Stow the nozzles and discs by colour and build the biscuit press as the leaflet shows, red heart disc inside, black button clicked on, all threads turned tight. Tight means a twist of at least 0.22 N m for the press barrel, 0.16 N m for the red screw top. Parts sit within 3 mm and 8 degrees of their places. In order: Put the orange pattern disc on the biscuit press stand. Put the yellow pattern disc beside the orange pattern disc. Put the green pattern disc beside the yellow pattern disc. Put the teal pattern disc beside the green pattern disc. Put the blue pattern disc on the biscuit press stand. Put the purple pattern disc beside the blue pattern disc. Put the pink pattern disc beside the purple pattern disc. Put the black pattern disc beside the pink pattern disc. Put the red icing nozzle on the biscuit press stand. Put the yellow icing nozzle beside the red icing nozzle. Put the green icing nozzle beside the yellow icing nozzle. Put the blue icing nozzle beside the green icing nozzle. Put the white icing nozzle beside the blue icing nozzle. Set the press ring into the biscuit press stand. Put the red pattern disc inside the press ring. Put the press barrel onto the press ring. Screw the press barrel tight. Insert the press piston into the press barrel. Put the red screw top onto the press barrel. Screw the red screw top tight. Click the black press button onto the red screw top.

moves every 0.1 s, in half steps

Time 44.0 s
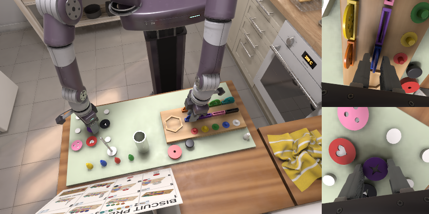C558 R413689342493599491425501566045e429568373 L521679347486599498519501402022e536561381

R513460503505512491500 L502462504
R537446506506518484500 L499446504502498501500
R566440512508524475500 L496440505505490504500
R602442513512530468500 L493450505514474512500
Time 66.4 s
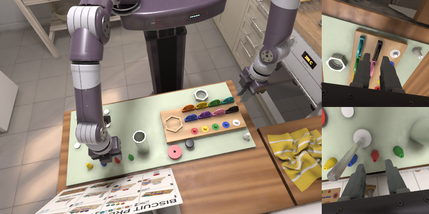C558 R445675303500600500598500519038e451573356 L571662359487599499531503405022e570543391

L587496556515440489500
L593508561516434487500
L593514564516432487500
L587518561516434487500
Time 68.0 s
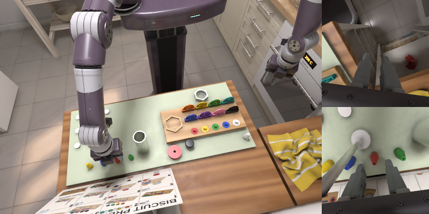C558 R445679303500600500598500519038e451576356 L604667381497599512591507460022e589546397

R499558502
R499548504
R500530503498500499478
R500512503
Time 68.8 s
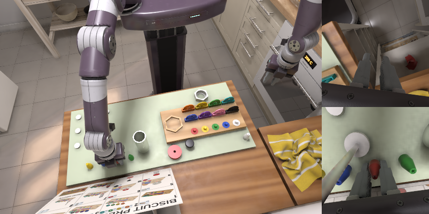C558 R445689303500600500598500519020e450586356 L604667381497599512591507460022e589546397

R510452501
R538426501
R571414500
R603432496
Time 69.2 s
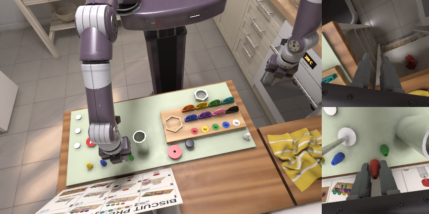C558 R456674302499600499598501519020e456572356 L604667381498599512591507460022e589546397

R626464497
R638484505
R638492518
R631500538
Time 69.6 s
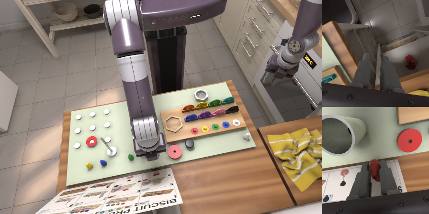C558 R485671304499600500598501519020e472570357 L604667380497599512591507460022e589546397

R625504557
R616508573
R609512585
R602514590503500497500
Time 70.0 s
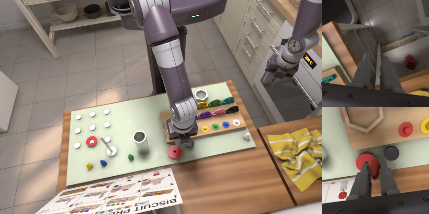C558 R510673320499600499598501519020e489566364 L604667381497599512591507460022e589546397

R595514586
R570518566
R541520541
R517514520
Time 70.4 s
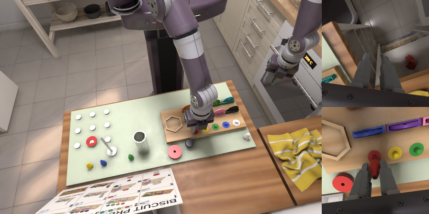C558 R524677331499600500598501519020e499566370 L604667381497599512591507460022e589546397

hold
hold
hold
hold
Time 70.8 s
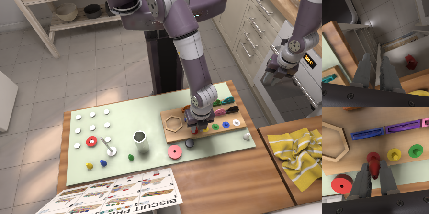C558 R524677331500600500598500519020e499567370 L604667381497599512591507460022e589546397

hold
hold
R496498502
hold
hold
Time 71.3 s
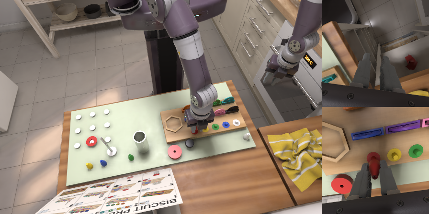C558 R524677331500600500598500519020e499566370 L604667381497599512591507460022e589546397

hold
R496506502
R493514502
R493520502
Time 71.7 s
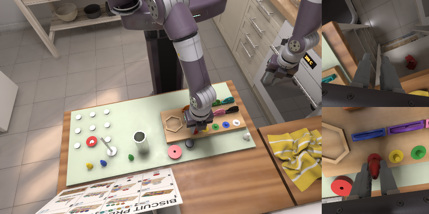C558 R523679332500600500598500519020e499568369 L604667381497599512591507460022e589546397

R496522502
R499520502498500499500
R499516502
R497510503
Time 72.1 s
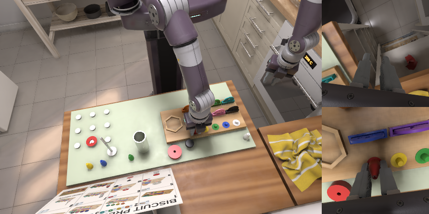C558 R523684332500600500598500519020e499572369 L604667381497599512591507460022e589546397

R496502502500500500514
hold
hold
R499498502
R499494502
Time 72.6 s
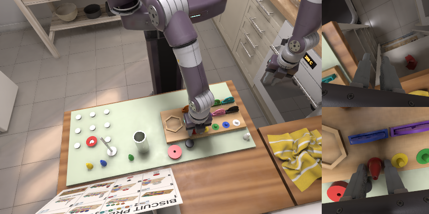C558 R523684332500600500598500519034e499572369 L604667381497599512591507460022e589546397

R499478502
R499456502498500499500
R499436502
R496424502497500500500
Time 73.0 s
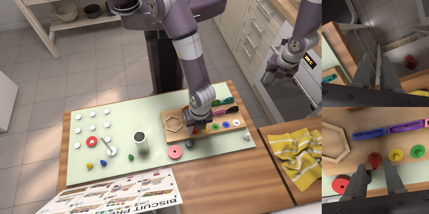C558 R523676331501600499598500519034e499565370 L604667381497599512591507460022e589546397

R490420497497500500500
R481422489497500500504
R458432475
R434444460497500500500
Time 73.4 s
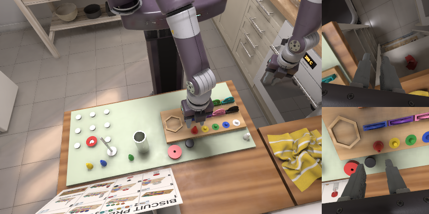C558 R519660329501600497598500519038e494551372 L604667381497599512591507460022e589546397

R412464443
R394484430497500500500
R382498425496500499500
R380502428494500500500
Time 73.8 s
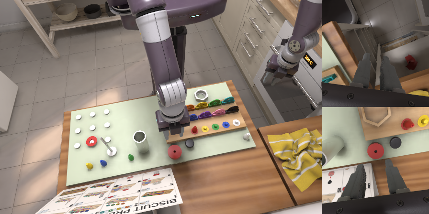C558 R498655314502600495598499519038e481550366 L604667381497599512591507460022e589546397

R377506437494500500500
R374508444494500500500
R369512456494500500500
R366516466494500500500
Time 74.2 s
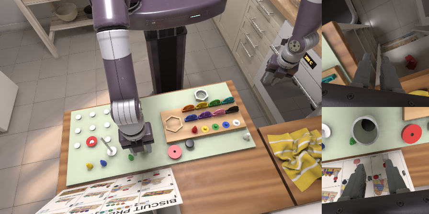C558 R471657302503600492598499519038e465555360 L604667381497599512591507460022e589546397

R364518478494502500500
R363520488493502502500
R362524498
R364524502494500500500
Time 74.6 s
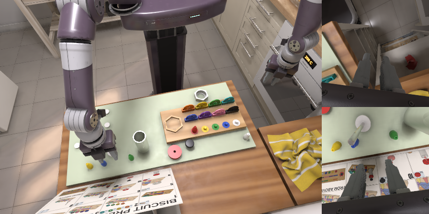C558 R445661299503599488598499518038e447560359 L604667381497599512591507460022e589546397

R370532504494500500500
R383542505496500502500
R425550504
R467546501
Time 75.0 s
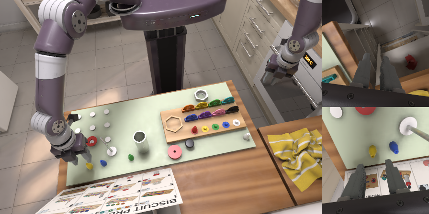C558 R418671300503599486598499519038e434571360 L604667381498599512591507460022e589546397

R492528503
R500508503
hold
R500498503
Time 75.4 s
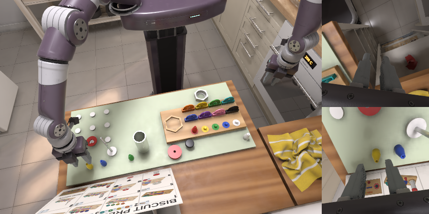C558 R417675300503599486598500519038e433575360 L604667381498599512591507460022e589546397

R500502503
R502514501
R503530503
R503548503
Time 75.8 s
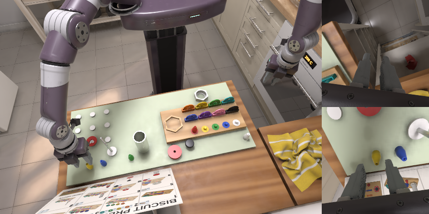C558 R417678300503599486598500518038e433578360 L604667381498599512591507460022e589546397

R503558503
R503548503
R502530501497500500478
R499512502
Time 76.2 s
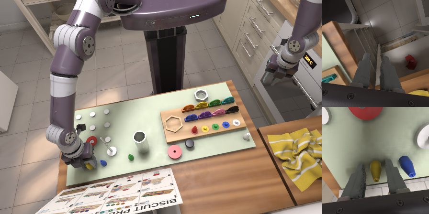C558 R418689300503599485598500518027e433588360 L604667381498599512591507460022e589546397

hold
R500500503
R502496501
R502478501500500500495
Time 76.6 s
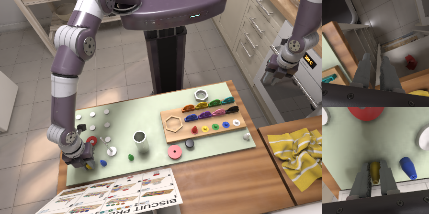C558 R418689300503599485598500518020e433589360 L604667381498599512591507460022e589546397

R502454501
R510418503
R525392505
R559398505
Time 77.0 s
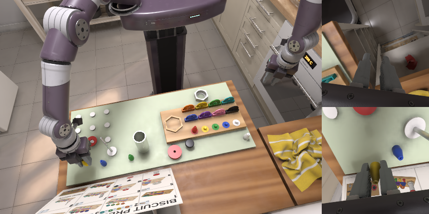C558 R420673300502599484598501518020e435572360 L604667381498599512591507460022e589546397

R594420504
R618450504
R628474504
R634486507
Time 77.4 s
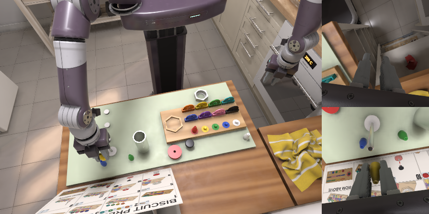C558 R443662300502599484598501518020e449558360 L604667381498599512591507460022e589546397

R633490511
R632492518
R631494525
R628496536
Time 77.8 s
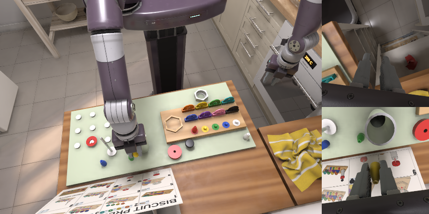C558 R472660303502599485598501518020e466555362 L604667381498599512591507460022e589546397

R627498543
R623502553
R620504560
R616506568
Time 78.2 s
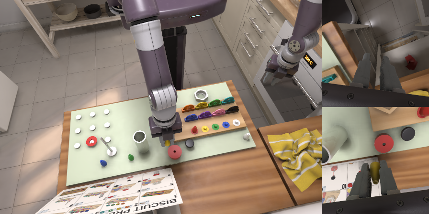C558 R498661313501599484598501518020e482552367 L604667381497599512591507460022e589546397

R612506572
R611508574503500497500
R609514572e569506530 Le500502500
R594538565
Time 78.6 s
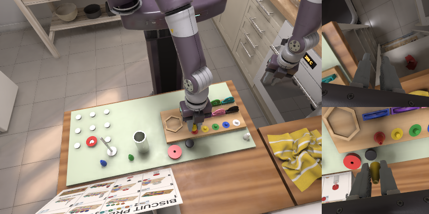C558 R520662326502599485598501518020e497552374 L604667381497599512591507460022e589546397

R578562554
R545566533
R517550514
R502528504
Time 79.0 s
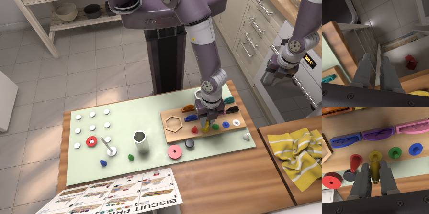C558 R534675335502599486598501518020e506563376 L604667381497599512591507460022e589546397

hold
hold
hold
R499506502
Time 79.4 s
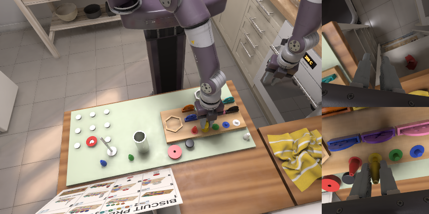C558 R534677335503599485598500518020e506564376 L604667381497599512591507460022e589546397

R499514502
R499520502500498500500
R499520502
R499520502500500500500
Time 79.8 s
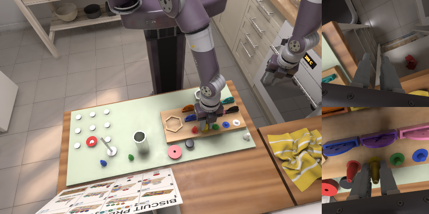C558 R534681335502599486598501519020e506568376 L604667381497599512591507460022e589546397

R499516502
R497510503
R499502502500500500514
R497502500500500500500
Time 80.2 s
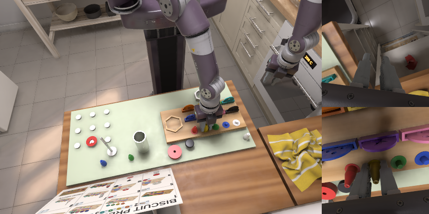C558 R534683335502599486598501519034e507570375 L604667381497599512591507460022e589546397

R497500500
hold
R497494503
R497478503500504500500
